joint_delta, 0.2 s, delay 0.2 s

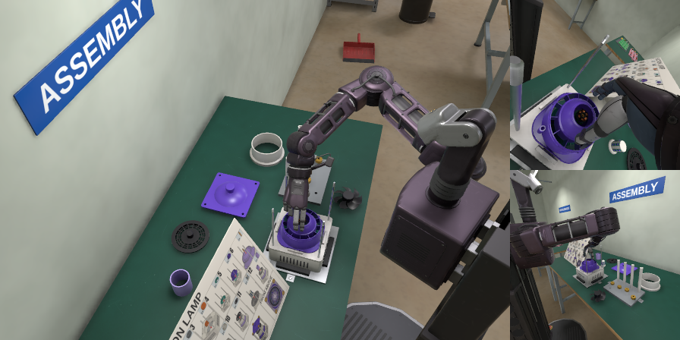R joints 102 20 -108 108 129 -48 -52, 347 77 166, -4 -1 -100, -52 85 1, 74, tips 13 -4 104, 20 82 106, 5 82 105, -8 34 56, -18 33 49. Torso joints 646. Base. Camera -56 643 1124, 48 -47 -74, -73 -68 -3

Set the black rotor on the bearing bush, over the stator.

R584532550505582432514481t500512500i500491500m500490500l499500500 B500500500
